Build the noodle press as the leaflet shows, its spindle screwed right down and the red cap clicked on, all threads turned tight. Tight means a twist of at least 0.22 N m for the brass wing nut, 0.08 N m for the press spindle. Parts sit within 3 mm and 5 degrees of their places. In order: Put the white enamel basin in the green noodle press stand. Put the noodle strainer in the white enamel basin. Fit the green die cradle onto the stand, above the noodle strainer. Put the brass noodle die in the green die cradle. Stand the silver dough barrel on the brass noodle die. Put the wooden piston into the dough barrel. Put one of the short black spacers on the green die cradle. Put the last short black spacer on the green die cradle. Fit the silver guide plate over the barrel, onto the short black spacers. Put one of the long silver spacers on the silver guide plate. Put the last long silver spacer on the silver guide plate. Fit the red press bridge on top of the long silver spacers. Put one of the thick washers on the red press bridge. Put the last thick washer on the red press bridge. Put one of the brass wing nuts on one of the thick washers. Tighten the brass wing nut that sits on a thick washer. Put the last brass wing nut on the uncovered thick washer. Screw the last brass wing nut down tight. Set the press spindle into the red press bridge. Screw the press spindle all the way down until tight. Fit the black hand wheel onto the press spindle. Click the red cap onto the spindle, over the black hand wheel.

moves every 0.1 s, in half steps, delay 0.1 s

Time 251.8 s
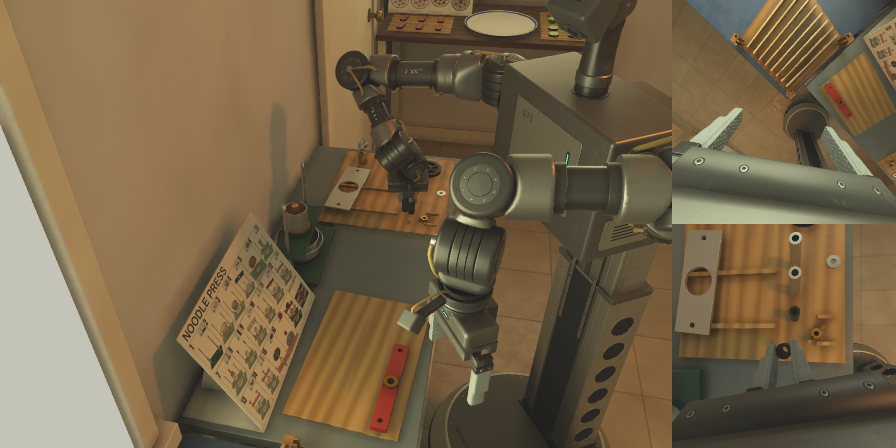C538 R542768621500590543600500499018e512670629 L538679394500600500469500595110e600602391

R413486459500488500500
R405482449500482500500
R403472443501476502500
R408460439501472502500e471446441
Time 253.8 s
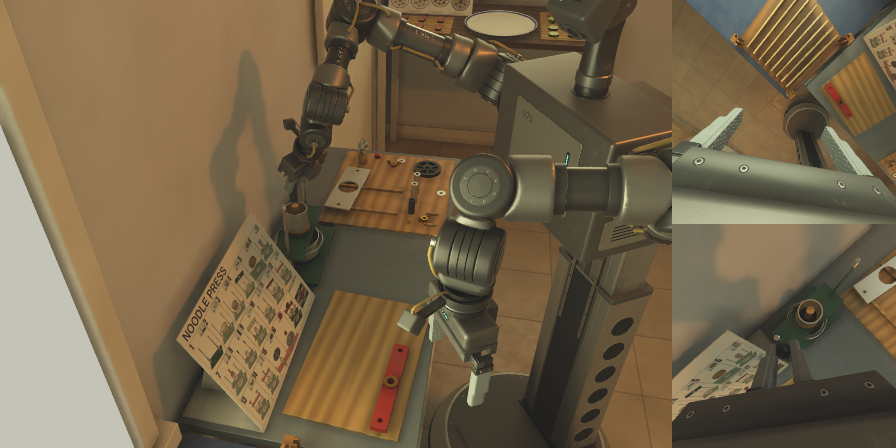C538 R467717565467590529566500575018e507623593 L538679393500600500469500595110e600603391

R488508492
hold
hold
hold
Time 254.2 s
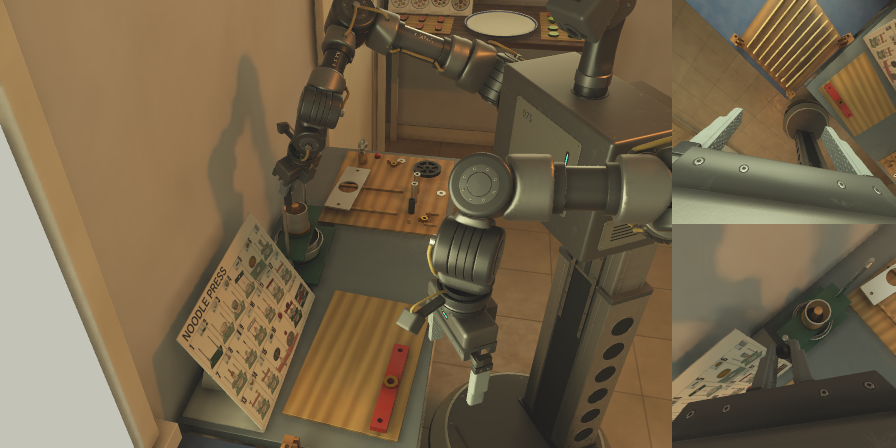C538 R465718564467590529565500576018e507624592 L538679394500600500469500595110e600603391

hold
hold
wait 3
R500500500501500502500
R498500501504500505500
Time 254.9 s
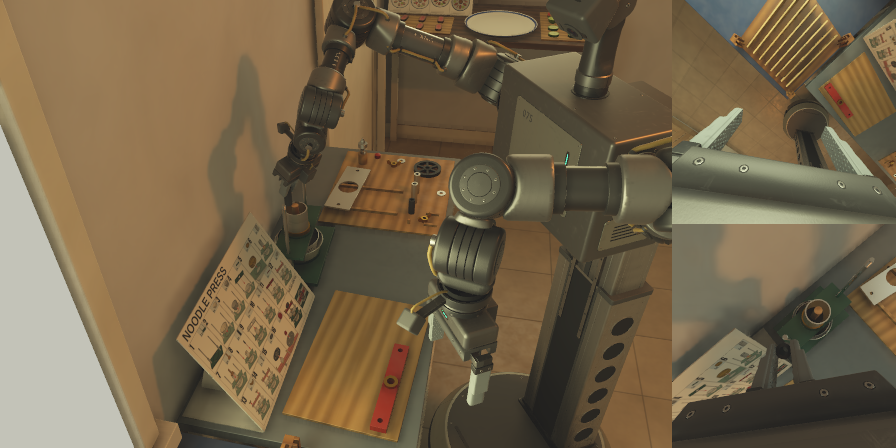C538 R465718564466590529566500576018e507624591 L538679394500600500469500595110e600603391

R499500503507500508500
R499500503511500511500
R499500503511500513500
R498500501511500513500
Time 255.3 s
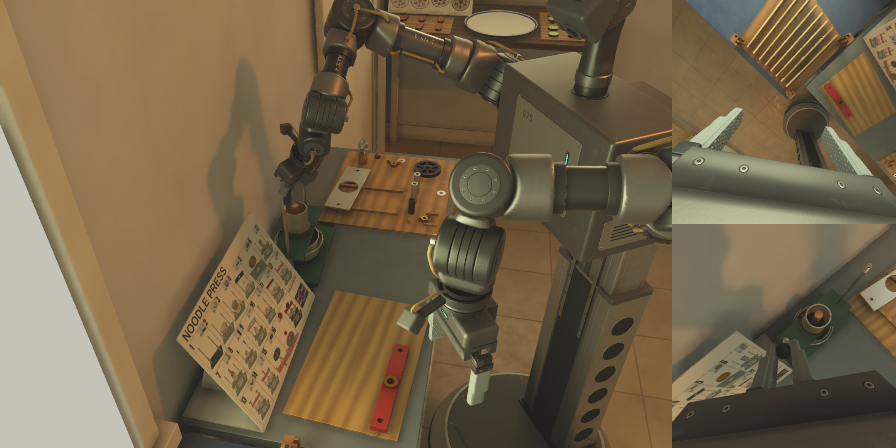C538 R465719565461585534565500576018e506624587 L538679394500600500469500595110e600603391

R500500500509500512500
R500500500507500508500
hold
hold
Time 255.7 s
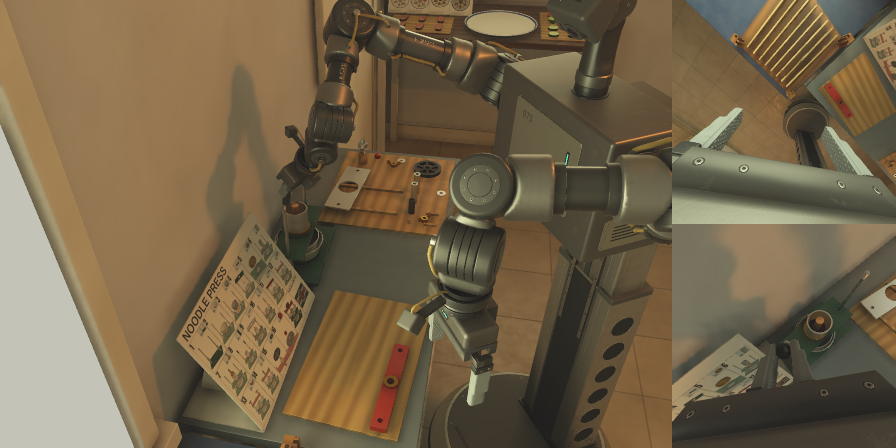C538 R465719564456581538565500576018e506625583 L538679394500600500469500595110e600603391

hold
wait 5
R499500503
R496500506
R492502507
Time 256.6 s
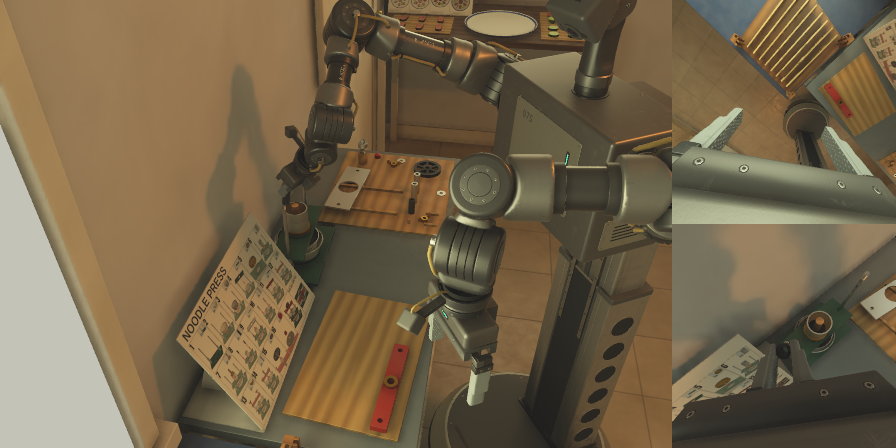C538 R464719565456581539566500576018e506625583 L538679394500600500469500595110e600603391

R490502508
R491504510
R491502510
R490502508
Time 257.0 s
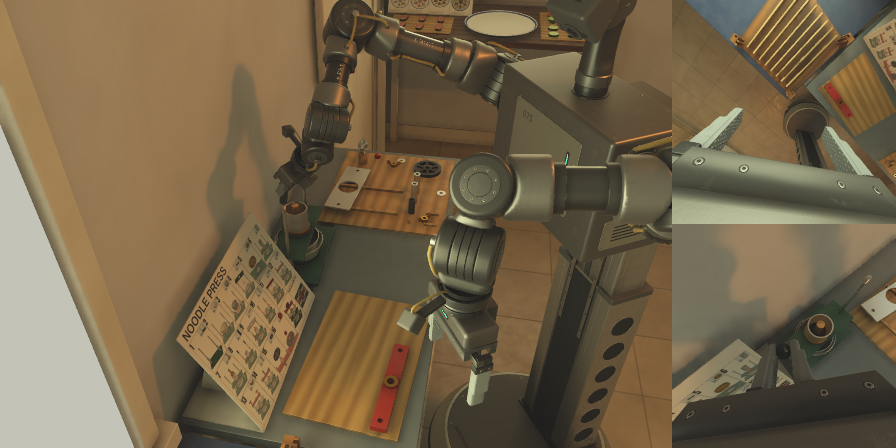C538 R462719567456581539566500576018e506626585 L538679394500600500469500595110e600603391

R491502505
R495506504
R499508503
R500510500
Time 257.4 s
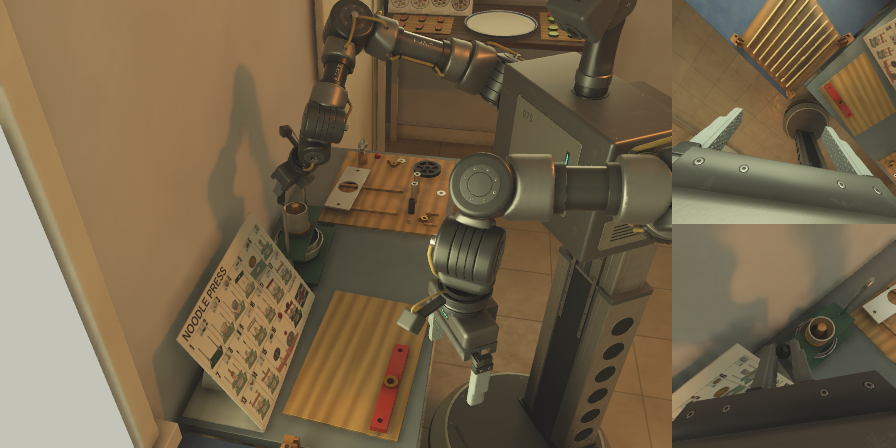C538 R461720568456581539566500576018e506626586 L538679394500600500469500595110e600603391

R500512500
R500512500
R500500500
hold
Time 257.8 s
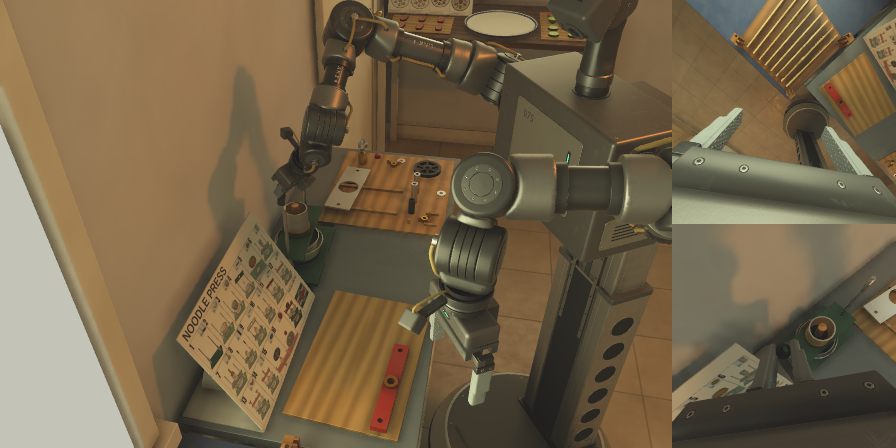C538 R461721568455581539566500576018e505627585 L539679394500600500469500595110e600603391

hold
hold
hold
hold
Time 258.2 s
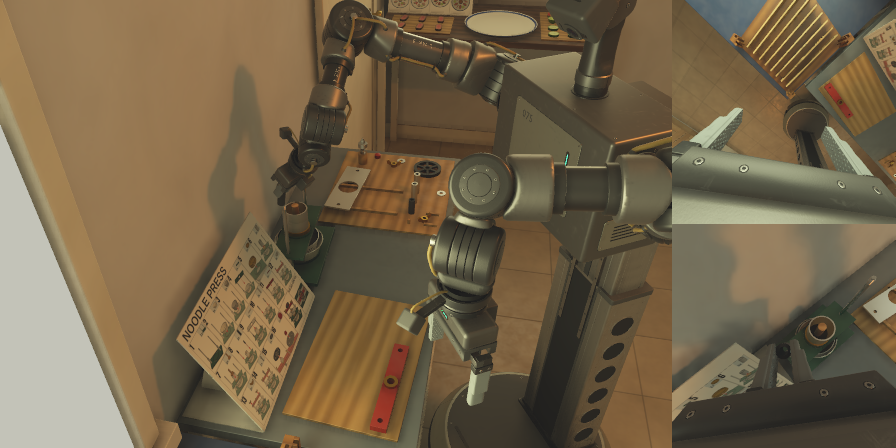C538 R461721568456581538566500576018e505627585 L538679394500600500469500595110e600603391

hold
R501500497
R502500499
R503500501
R501502504
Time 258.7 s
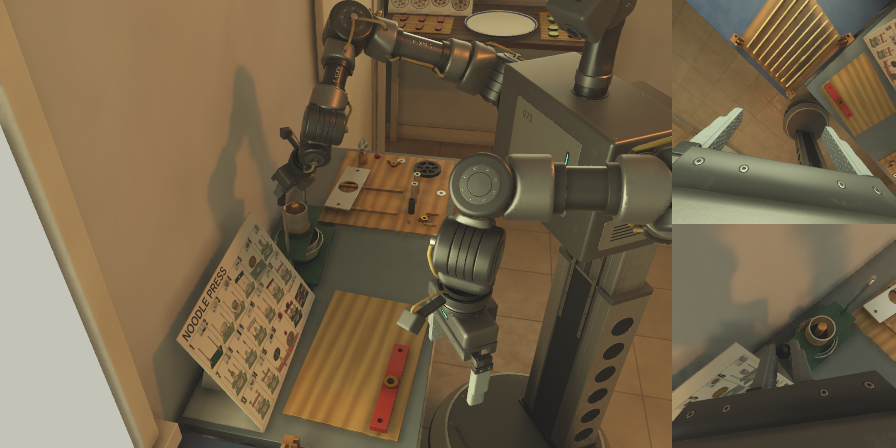C538 R461721568456581539566500576018e505627585 L538679394500600500469500595110e600603391

R500502504
hold
R495502504
R494502500
